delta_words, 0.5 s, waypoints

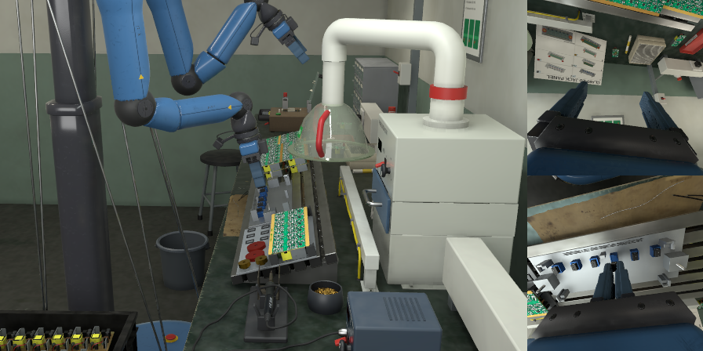R -9 506 1678, 26 97 -1, 5 0 100, 9. L 122 180 1979, 65 75 14, -2 -16 99, 94. Base. Camera 608, 0 28 96, 100 0 0

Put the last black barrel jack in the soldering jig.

R right 5 down 19 near 1 tipaway 0 close 2 L right 0 B500500500
